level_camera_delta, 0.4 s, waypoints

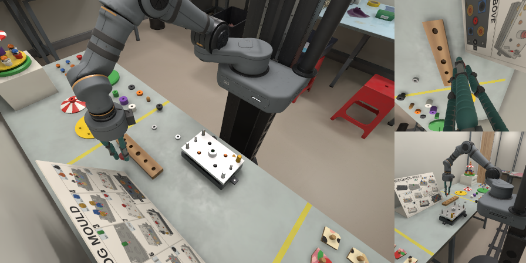R -238 580 363, -2 100 -1, -13 -1 -99, 24. Base. Camera 657, 3 78 63, 100 -3 0

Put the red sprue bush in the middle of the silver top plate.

R643468510501523499492
